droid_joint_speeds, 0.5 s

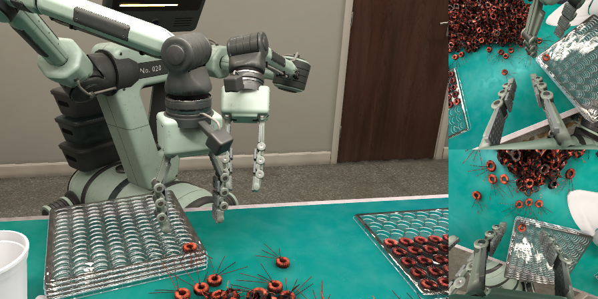R joints -39 137 28 87 -53 74 49, 574 -356 99, -1 0 -100, -50 -87 0, 72. L joints 87 -2 -71 78 -109 78 21, 582 -238 121, 29 -44 -85, -84 -55 0, 34. Torso joints 238. Camera 954 -748 408, -59 73 -35, 78 63 0

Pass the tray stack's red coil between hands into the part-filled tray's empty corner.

[-0.15, 0.04, 0.04, -0.19, 0.11, 0.09, -0.11, 0.38, 0.00, 0.00, 0.00, 0.00, 0.00, 0.00, 0.00, 0.71, 0.000]
